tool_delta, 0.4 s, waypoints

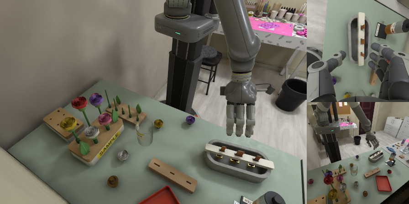R 320 505 389, 12 91 -39, -36 -33 -87, 68, tips 0 -46 176, 30 44 178, 0 45 178, -30 45 178. Camera 683, 0 70 71, 100 0 0

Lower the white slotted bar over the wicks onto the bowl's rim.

done
